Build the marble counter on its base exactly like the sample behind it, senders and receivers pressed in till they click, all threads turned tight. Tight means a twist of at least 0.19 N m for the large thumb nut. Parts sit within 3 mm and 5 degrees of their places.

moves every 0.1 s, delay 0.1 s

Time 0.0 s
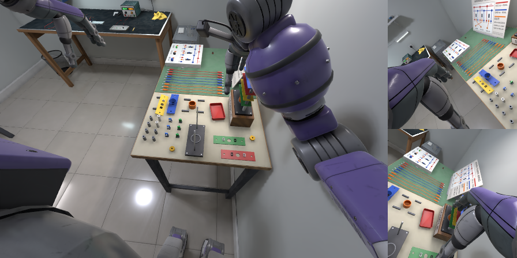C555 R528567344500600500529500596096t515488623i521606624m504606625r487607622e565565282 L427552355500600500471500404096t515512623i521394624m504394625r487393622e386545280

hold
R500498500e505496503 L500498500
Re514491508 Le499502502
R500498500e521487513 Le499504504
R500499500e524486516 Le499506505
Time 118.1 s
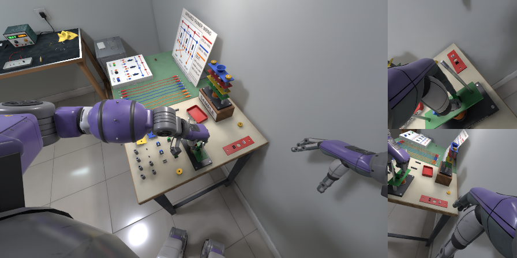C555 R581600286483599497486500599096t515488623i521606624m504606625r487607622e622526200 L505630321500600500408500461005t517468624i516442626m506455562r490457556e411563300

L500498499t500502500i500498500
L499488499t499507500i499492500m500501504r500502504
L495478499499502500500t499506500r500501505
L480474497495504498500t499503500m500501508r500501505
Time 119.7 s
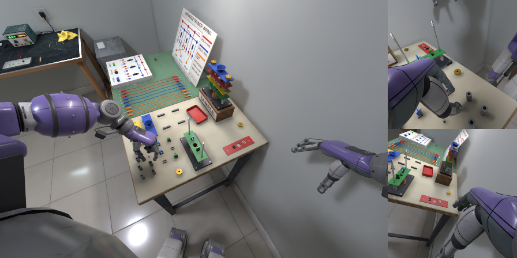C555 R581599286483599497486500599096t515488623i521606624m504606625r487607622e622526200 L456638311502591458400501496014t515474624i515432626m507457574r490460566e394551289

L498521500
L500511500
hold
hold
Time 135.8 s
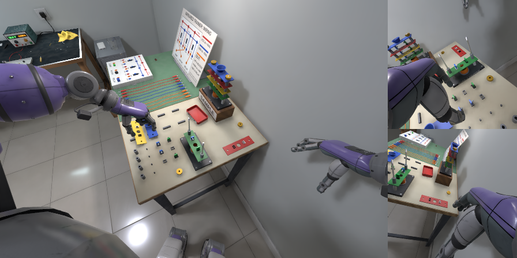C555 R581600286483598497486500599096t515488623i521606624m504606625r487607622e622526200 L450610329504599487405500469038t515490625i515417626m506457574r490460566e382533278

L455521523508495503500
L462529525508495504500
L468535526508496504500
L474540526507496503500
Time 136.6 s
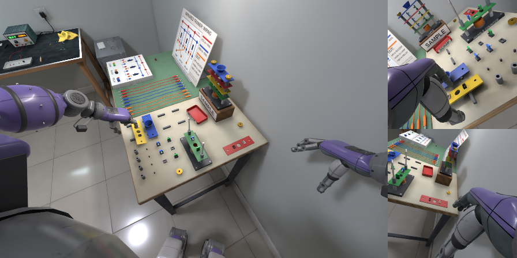C555 R581600286483599497486500599096t515488623i521606624m504606625r487607622e622526200 L427636347498600504409500460038t515490625i515417626m506457574r490460566e386542282

L499520501
L501511500
L500504500
hold
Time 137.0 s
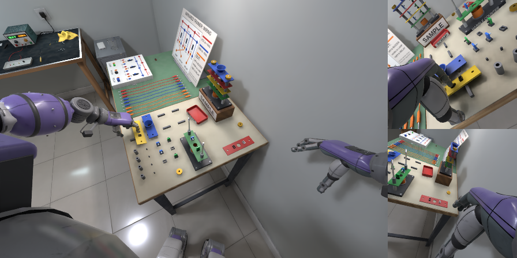C555 R581600286483599497486500599096t515488623i521606624m504606625r487607622e622526200 L426643348497600506409500459038t515490625i515417626m506457574r490460566e389547284

hold
L501500500
L501502500
L502504500
L501505500
L500504499
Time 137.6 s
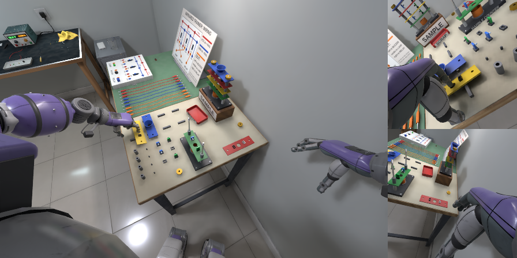C555 R581600286483599497486500599096t515488623i521606624m504606625r487607622e622526200 L426644348497600506409500459038t515490625i515417626m506457574r490460566e389548285

L498503498
L496501498
L494500498
L494500497
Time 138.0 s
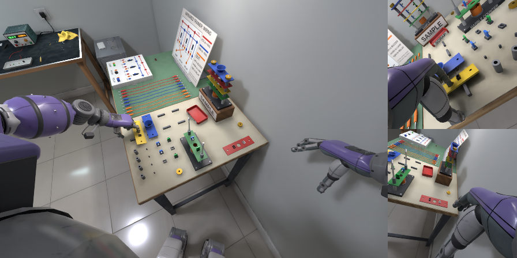C555 R581600286483599497486500599096t515488623i521606624m504606625r487607622e622526200 L426645348497600506409500459038t515490625i515417626m506457574r490460566e389548284

L494500497
L495500497
L495500497
L495500498
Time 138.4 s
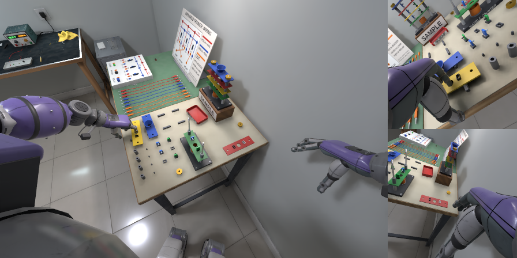C555 R581600286483599497486500599096t515488623i521606624m504606625r487607622e622526200 L423645347497600506409500459038t515490625i515417626m506457574r490460566e388548283

L494500498
L494500498
L494500497
L494500497
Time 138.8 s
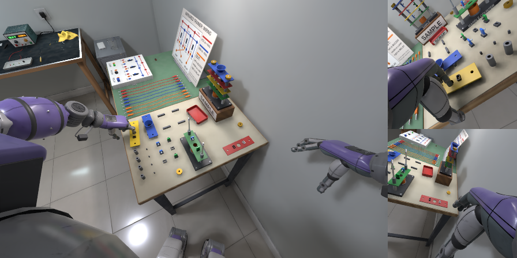C555 R581600286483599497486500599096t515488623i521606624m504606625r487607622e622526200 L421645346497600506409500459038t515490625i515416626m506457574r490460566e388548282

L495500497
L497500499
hold
hold
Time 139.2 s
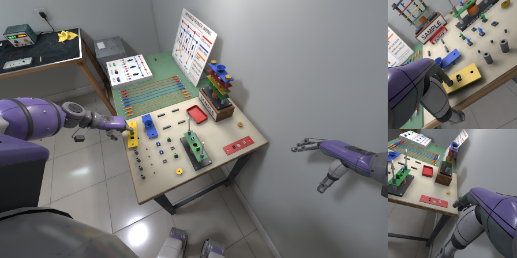C555 R581600286483599497486500599096t515488623i521606624m504606625r487607622e622526200 L419645345497600506409500459038t515490625i515416626m506457574r490460566e387547282

L505492502500502500500
L511486505500506500500
L519491509500510500500
L524502511500513500500
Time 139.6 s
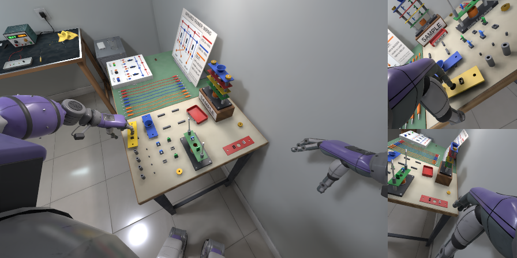C555 R581600286483599497486500599096t515488623i521606624m504606625r487607622e622526200 L421642346497600506407500462038t515490625i515417626m506457574r490460566e387546282

L518511508500510500500
L507513504
L501511500
hold
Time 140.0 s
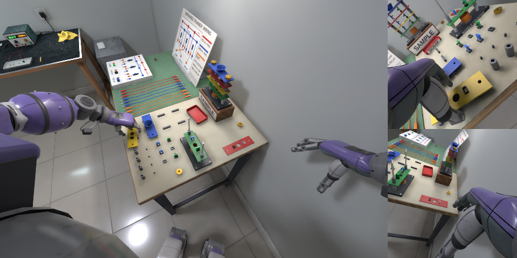C555 R581600286483599497486500599096t515488623i521606624m504606625r487607622e622526200 L428645349498600506403500475038t515490625i515417626m506457574r490460566e392552287

hold
hold
L500500500500501500500t500495500i500504500
L500499500
L500499500i500504500
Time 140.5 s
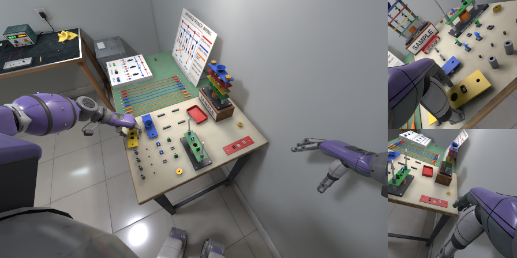C555 R581600286483599497486500599096t515488623i521606624m504606625r487607622e622526200 L428646349498600507403500475033t515486625i515420626m506457574r490460566e392552287

Lt500496500i500505500
Li500505500
Lt500496500i500506500
Lt500496500i500506500
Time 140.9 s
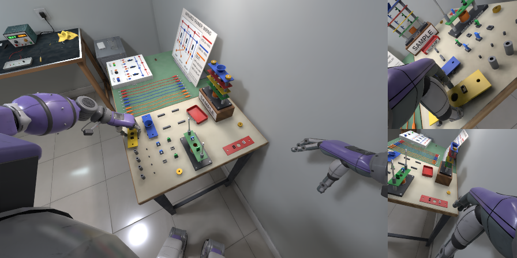C555 R581600286483599497486500599096t515488623i521606624m504606625r487607622e622526200 L428646349498600507403500475027t515483625i515425626m506457574r490460566e392552287

Lt500496500i500503500
Lt500496499i500506499
Lt501490498i501511497m500500497r500499498
L500498500t501486497i502516496r500500497
L501488499i502514497m500500497r500500497
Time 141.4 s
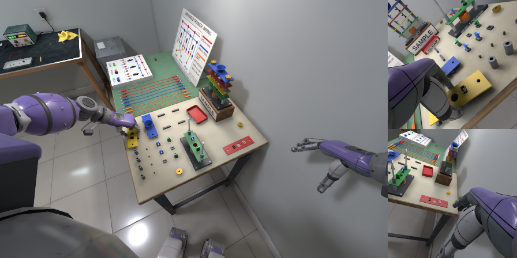C555 R581600286483599497486500599096t515488623i521606624m504606625r487607622e622526200 L428645349498600507403500475024t515482624i515428625m506457572r490459564e392552287

L506477498501499500500t501485497i502514497m500500497r500500497
L520470495501498500500m500500497r500500497
L535469490500498500500m500500497r500500497e491477496
L545469488499497499500
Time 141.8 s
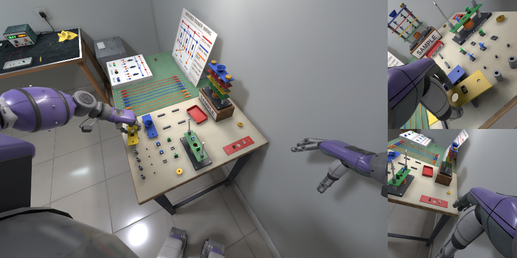C555 R581600286483599497486500599096t515488623i521606624m504606625r487607622e622526200 L435635347498600507404500473024t515481624i516428625m506457568r490460560e388544285

L547470487499497499500m500500497r500499497
L547471486500497500500
L545469487500497500500m500500497r500499498
L545468488500497499500
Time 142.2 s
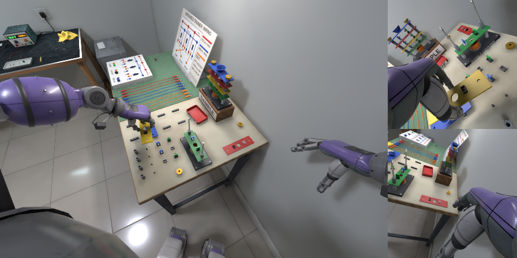C555 R581600287483599497486500599096t515488623i521606624m504606625r487607622e622527200 L454622341497600507405500469024t515481624i516428625m506457565r490459557e387539285

L545468488499497499500m500499498r500499499
L546468487499496499500
L546468487500496500500
L545471487500497500500
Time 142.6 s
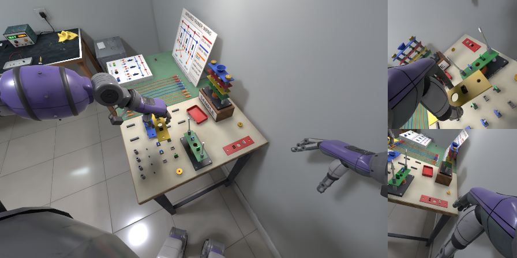C555 R581600287483599497486500599096t515488623i521606624m504606625r487607622e622527200 L473609335498600507406500465025t515481624i516428625m506456563r490458556e390539289

L547473488500497500500e518503524
L549479487499497500500
L549487486500497500500
L545497487500497499500
